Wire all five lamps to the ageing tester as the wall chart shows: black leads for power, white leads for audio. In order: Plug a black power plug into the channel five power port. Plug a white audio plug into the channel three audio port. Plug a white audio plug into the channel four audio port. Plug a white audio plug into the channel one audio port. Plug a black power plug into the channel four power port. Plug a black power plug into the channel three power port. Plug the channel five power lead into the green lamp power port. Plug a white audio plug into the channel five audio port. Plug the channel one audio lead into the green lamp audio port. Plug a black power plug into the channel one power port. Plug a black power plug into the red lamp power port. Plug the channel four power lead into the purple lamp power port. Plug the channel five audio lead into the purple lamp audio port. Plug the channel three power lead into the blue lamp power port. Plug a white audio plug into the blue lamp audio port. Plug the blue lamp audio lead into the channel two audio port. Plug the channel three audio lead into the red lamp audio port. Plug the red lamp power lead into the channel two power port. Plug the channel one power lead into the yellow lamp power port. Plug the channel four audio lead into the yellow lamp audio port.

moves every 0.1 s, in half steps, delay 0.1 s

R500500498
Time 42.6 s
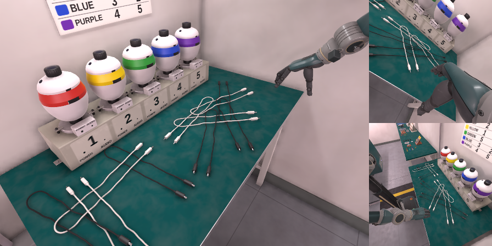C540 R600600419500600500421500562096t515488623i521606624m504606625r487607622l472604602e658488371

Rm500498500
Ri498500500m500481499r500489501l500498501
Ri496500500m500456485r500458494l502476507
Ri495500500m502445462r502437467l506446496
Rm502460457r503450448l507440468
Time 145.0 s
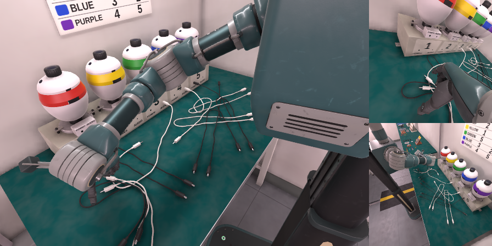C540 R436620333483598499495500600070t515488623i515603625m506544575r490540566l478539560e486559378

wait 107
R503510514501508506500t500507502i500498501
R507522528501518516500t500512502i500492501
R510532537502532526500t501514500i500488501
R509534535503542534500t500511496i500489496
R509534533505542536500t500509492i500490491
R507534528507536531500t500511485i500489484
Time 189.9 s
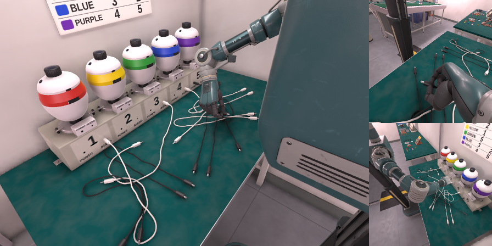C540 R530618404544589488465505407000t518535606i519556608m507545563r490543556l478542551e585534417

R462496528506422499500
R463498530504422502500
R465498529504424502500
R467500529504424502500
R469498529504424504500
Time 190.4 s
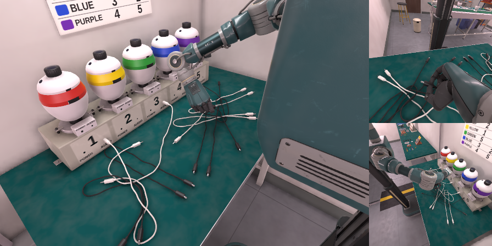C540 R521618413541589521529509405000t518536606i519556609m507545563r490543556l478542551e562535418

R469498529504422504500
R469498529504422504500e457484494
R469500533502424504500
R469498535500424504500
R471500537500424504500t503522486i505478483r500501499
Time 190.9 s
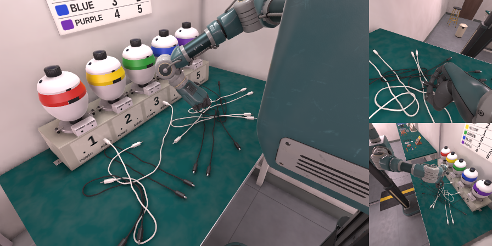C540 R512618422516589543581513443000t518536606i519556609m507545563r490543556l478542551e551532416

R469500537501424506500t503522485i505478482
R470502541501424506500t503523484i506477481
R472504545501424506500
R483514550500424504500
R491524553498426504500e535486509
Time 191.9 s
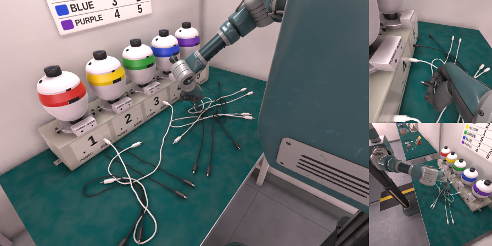C540 R497627445461589524580520557000t518536606i518556609m507545563r490543556l478542551e559529418

R470508523500486502500
R481504512t502522486i505478483
Rt501518489i504481486m500501499l500501499
Rt501513493i503485490m500501498r500501498
Rt501510495i503487492r500501499
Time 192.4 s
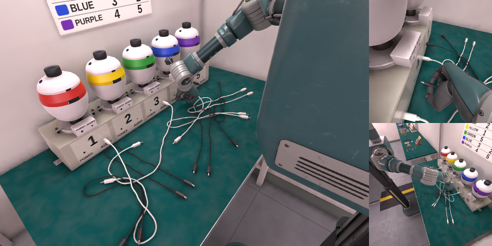C540 R491629449458589520574520565000t518536606i519556609m507545562r490543555l478542550e557531418

hold
Ri503488492m500499501r500499501
hold
hold
hold
hold
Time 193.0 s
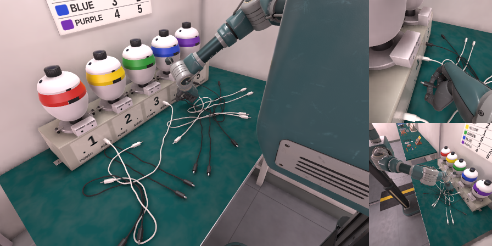C540 R492629449458589520574520564000t518535606i518556608m507545562r490543556l478543550e557531418

hold
R493496507500494502500
R485496515502490504500
R484496518
R487498509502496500500
R488498505
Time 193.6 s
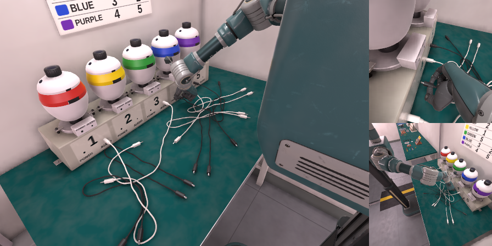C540 R489629452456588519570521568000t518535606i518556608m507545562r490543556l478543550e557531418

R490498503
R494498503
Rt501513493i503486490l501499501
Rt502516491i504484488
Rt502518490i504482487
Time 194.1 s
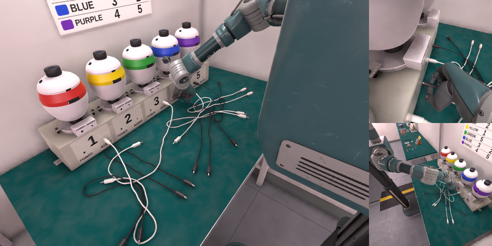C540 R488629453456588519570520568000t517535606i519556608m507545562r490543556l478542550e555532418

Rt503520488i505480485
Rt503522486i505478483
R494496503t504524484
R487496507
R483496510
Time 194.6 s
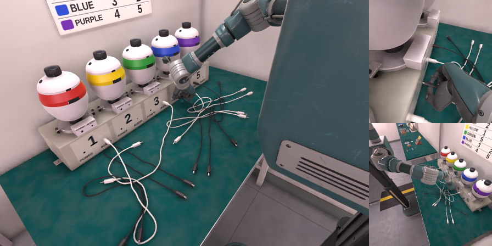C540 R488629453456588519570520568000t517535606i519556608m507545562r490543556l478542551e555532418

R483494508500500502500
R483494508
R483494510
Ri506477482
R488496503
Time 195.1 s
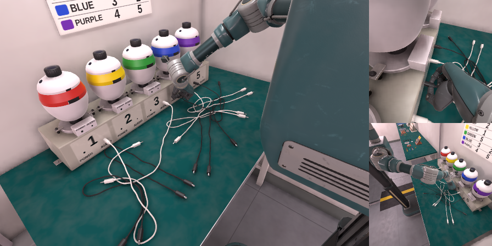C540 R486629454456588519570521568000t516536605i518557609m507545562r490543556l478542551e554532417

R486496505
hold
hold
hold
R494496501t503512493i503486492
R499496494t500500501i500499500
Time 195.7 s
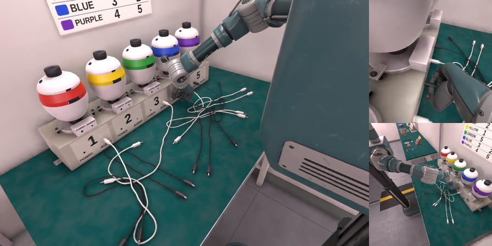C540 R486629454456588519570521568000t516536605i518557609m507545562r490543556l478542551e553533417

R501496494t500499500i500501500
Rt500498500i500501500
Rt500498499i500501499
R501494492t500497500i500501499
R515474487t500495501i499506499m500499504r500499504l500499503
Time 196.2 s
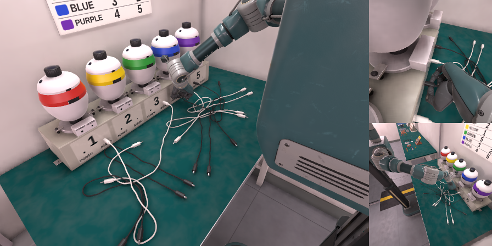C540 R486629454456588519570521568003t516534605i518560609m507545562r490543556l478542551e554532417

R532454479t501496501m500499506
R557444461i500504499m500500506r500497504l500498506
R573450445t501499500i500500499m500500506r500499505
R571460443t501500500m499500506r500499505l500500503e571468505
R556472453i500498500r500500504l501500502
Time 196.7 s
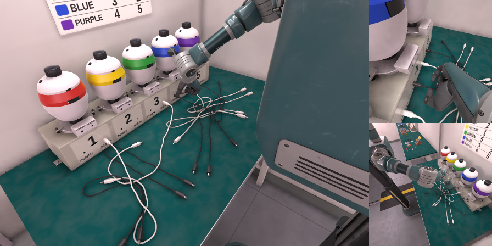C540 R495619447456588519570521568010t517530606i517566608m507544569r490540561l478539557e567526420

R529486471
R511496487m500500501
Rr500500501l500500501
R500498498
hold
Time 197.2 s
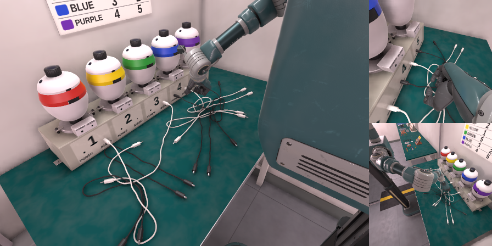C540 R503615441456588519570521568009t517530606i517565608m506543574r490540566l479539559e574523420

hold
B500499501
B495496510
B485489527
B474481547
B467475561
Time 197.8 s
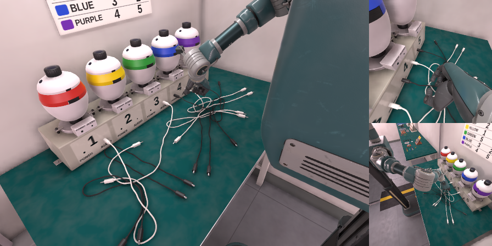C540 R501616440455588517568521570009t517530606i518565608m506543574r490540566l478539559e573523420

B465473565
B467474562
B473479551
B483486533
B494495513
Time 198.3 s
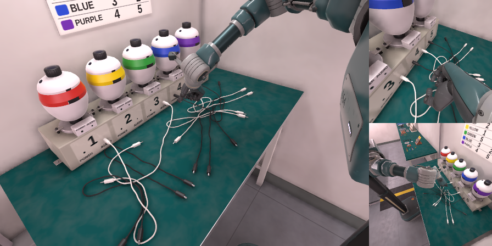C540 R493615426452588508552521583009t517530606i518565608m506543574r490540566l478539559e566523421

hold
hold
hold
hold
hold
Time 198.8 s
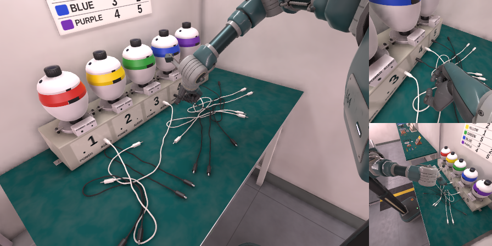C540 R491615424453588507550521584009t517530606i518565608m506543574r490540566l478539559e565523421

hold
hold
hold
R502498498
R502496498e506506501
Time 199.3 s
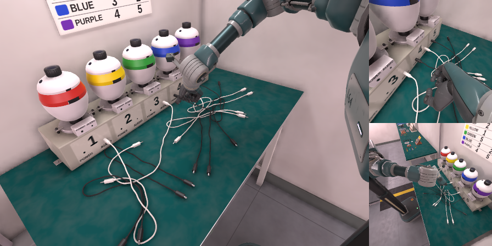C540 R492615424452588507550521584009t517530606i518565608m506543574r490540566l478539559e566523421

Re510510503
Re510516503
Re512520503
Re514522503
Re516524502
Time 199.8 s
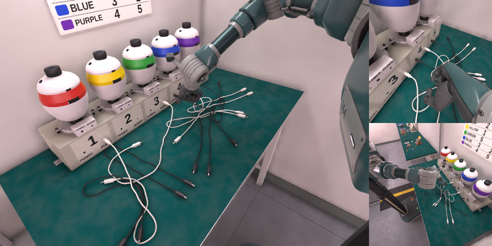C540 R492615424452588507550521584009t517530606i518565608m506543574r490540566l478539559e568525422

Re514524501
R502500496e512526501
hold
R502500498e510520501
Re508516501
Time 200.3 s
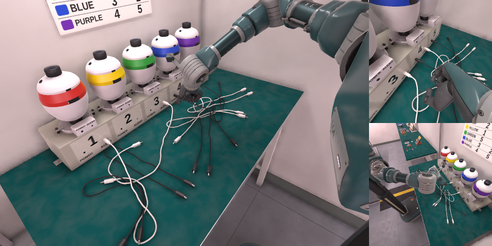C540 R492615424452588507550521584009t517530606i518565608m506543574r490540566l478539559e571531422

R502502498
hold
hold
hold
R487482489500498500500
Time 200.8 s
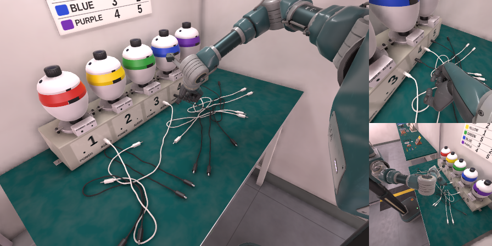C540 R492615424452588507550521584009t517530606i518565608m506543574r490540566l478539559e572533422

R472468477500492500500
R448470455502478500500
R442490435506462499500
R462504415506446499500
R499510406506438499500
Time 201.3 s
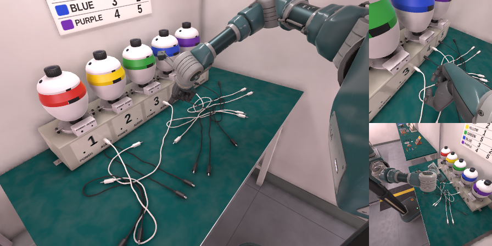C540 R483611416452588501538519590009t517530606i518565608m506543574r490540566l478539559e565531421

R529510407506434501500
R542512410506432501500
R546512415506430501500e563524510
R547512419506430503500e575536511
R547510423507430505500
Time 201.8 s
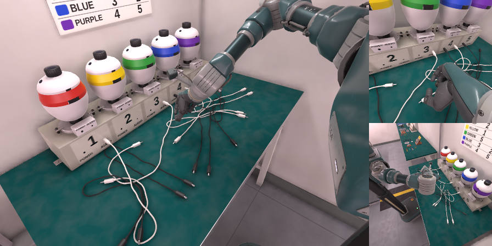C540 R488614394458588481484513598009t517530606i518565608m506543574r490540566l478539559e573533423

R549508425505430506500
R549510423505430506500e586534498
R551512423505430506500e584538494
R553516423505432506500e572530493
R551516421503434508500e557522491
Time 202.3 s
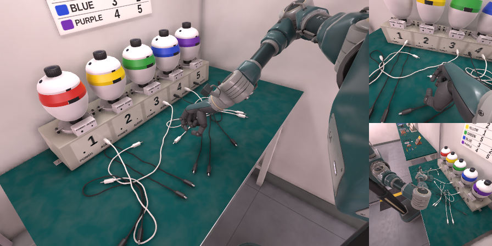C540 R501617374471589464430507571009t517530606i518565608m506543574r490540566l478539559e591542423

R547522423501440508500e549530489
R546526431501448506500e539530490
R539538442500456504500e525534492
R528552455498462504500e513540491
R515556472498474502500e507540491
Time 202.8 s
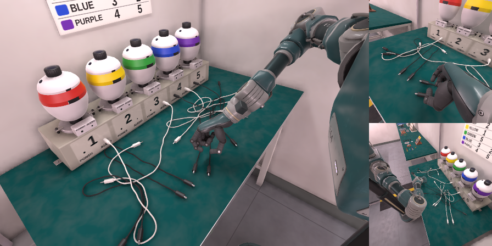C540 R513623357487589455405501530009t517530606i518565608m506543574r490540566l478539559e601549421

R507550489500486502500e507536491
R502532496500494502500e507524493
R502516498
hold
hold
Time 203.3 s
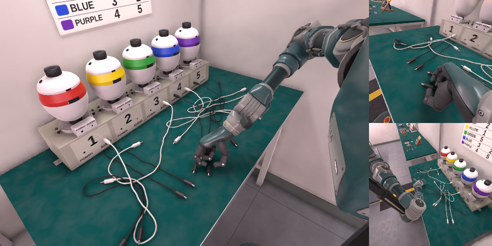C540 R515633353492588453401500517009t517530606i518565608m506543574r490540566l478539559e602557419

R500500498
R498506500
R498512500500502498500
R498518498e505520493
R500522498t500502501i500497500e509524491
R502520498t500504500i501495500e511522491
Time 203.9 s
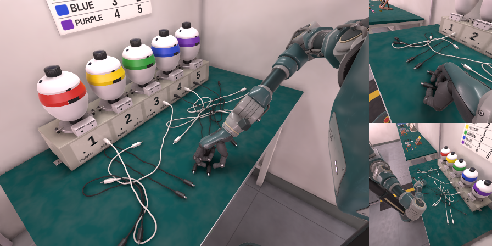C540 R515635354492588453402501518009t517530606i518565608m506543574r490540566l478539559e602559419

R500510498502500502500t500504500i501495500
R500504496t500503500i501495500
Rt500502500i500495500
Rt500501500i500499500
Rt500501498i500496497m500500499r500500499
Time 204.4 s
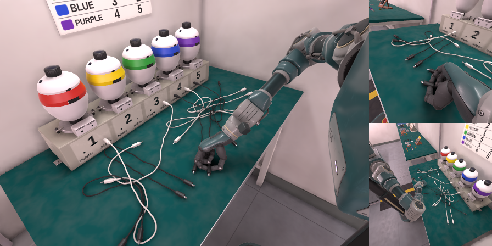C540 R515638354492588454402500518002t517534606i519558608m506544574r490540566l478539559e603562418

Rt501506496i501493495m500500497r500500497l501500497
R502498498t501508496i502491495
R502486498t501505498i501494498m500500497r500500497
R502468498t501503499i501495498m500500497r500500497l501500498e514486501
R500446498m500500497l501500498
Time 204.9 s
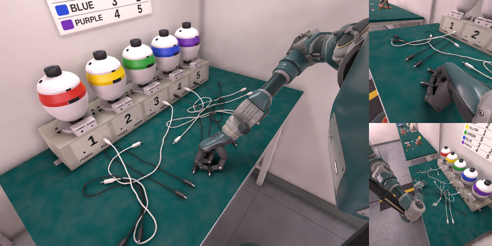C540 R515637354492588454402500518001t518535605i519557607m506544571r490540563l479539557e603562418

R500436498m500500497r500500497l500500498
R500452498m500500497r500500497l500500498
hold
Rm500500497r500501498l500501498
hold
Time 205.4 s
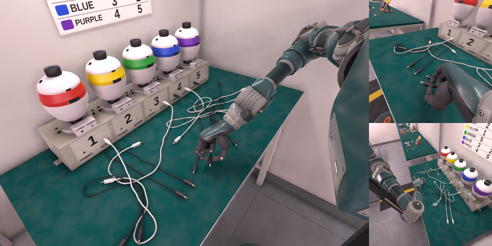C540 R515627354492588454402500518001t518534606i519557607m506544566r490540559l479540553e606557418

hold
Rm500501499r499501499l500501499
R496488502t500507497i501493496
R489468515t501510495i502490494r500501499
R473458539500512500500r500501499
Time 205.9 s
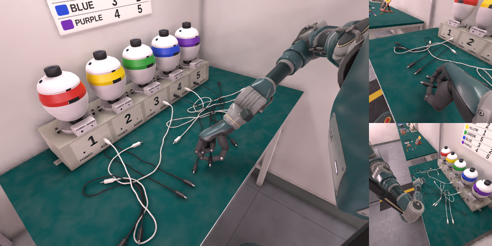C540 R515626354492588454402500518001t518535606i519557607m506544563r490541557l478541552e606556418

R460470562500532498500t501511495i502489494
R451488577500552496500r500501499
R451496579499566494500
R455500573497572494500t501512494i502487493
R458500566498576496500t501514492i503485491
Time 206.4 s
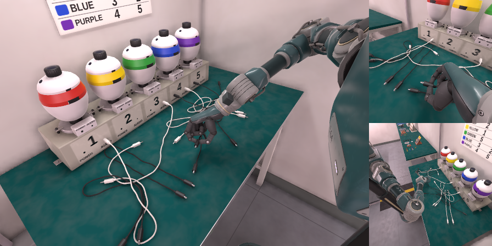C540 R505620369480588458412503547001t518535606i519557608m506545563r490543556l478541551e605555419

R460502562498576496500t502517491i502483489
R459502560498578496500t502519488i501481486e447548495
R459504558498578496500t503521486i503480484
R459504556498578498500t504523484i505478482
R461504554498578498500t504523485
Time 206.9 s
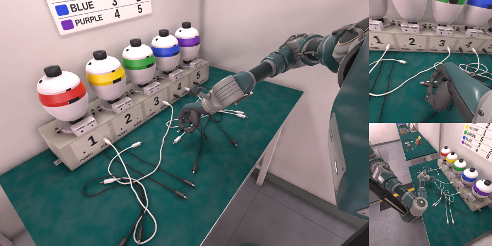C540 R494621387460588474459508591000t517535606i519556608m506545563r490543556l478541551e594566418

R459504554496578498500
R457506556496576498500
R455508556496576498500e410526478
R451510559496574500500e402498485
R447514559498572502500e399478489
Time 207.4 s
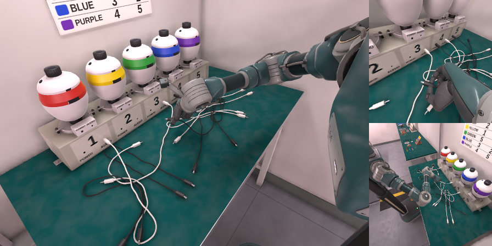C540 R483623402452588500524513596000t518536606i518556608m506545563r490543556l478541551e575578412

R447522555498564502500e404474487
R450528547498552500500e412478482
R455524536498536500500e430478482
R462516528500520500500e449478487
R476506518500508502500e467480493
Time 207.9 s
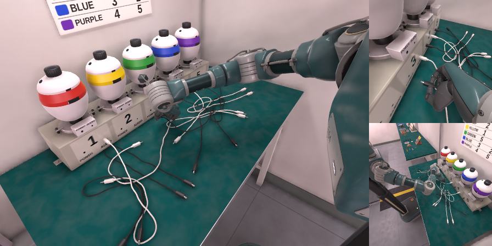C540 R470629416457588521567516573000t518536606i518556608m506545563r490543556l478541551e552573408

R491502509
R498498500500500500500t503521487i505479484m500501499
Rt503517490i504482487m500501498r499501499l500501499
Rt502513493i503486490r499501498
Rt502510495i503488492
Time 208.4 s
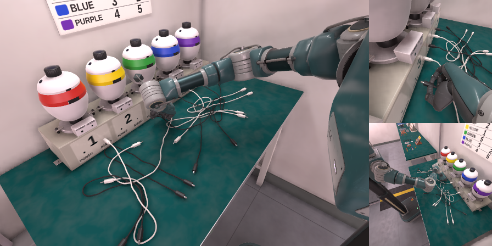C540 R467629419457588522569516570000t518535606i519556608m506545562r490543556l478542551e548570408

Rr500501500
R498498504500500498500m500500501r500500501
R493496513496500496500
R490494517493500495500
R489496515
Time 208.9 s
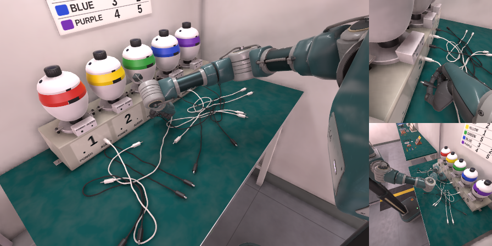C540 R466629420459589521570516570001t518535606i518556608m506546562r490543555l478542550e547570407

R491498509
R490498505
R492496503
R496498502t502512494
Rt502514492i503486490
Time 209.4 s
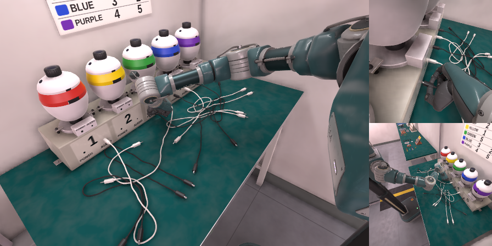C540 R464629423460590519570516570001t518535606i519556608m506546562r490543556l478542550e545569407

Rt502517491i504483488
Rt502519489i504482486
Rt503522486i505479484
R492496505t503523485i505478483
R487496507
